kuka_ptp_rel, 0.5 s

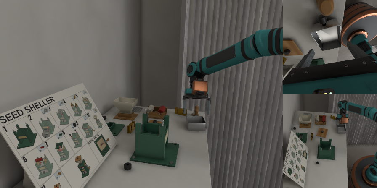R joints 65 4 109 14 88 -149, 337 -464 82, 6 42 -91, -99 15 0, 107. Camera 659 550 446, -4 -97 -25, -100 4 1

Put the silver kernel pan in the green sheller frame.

PTP_REL {A1 -0.29, A2 0.87, A3 2.66, A4 0.18, A5 -3.50, A6 -0.59}
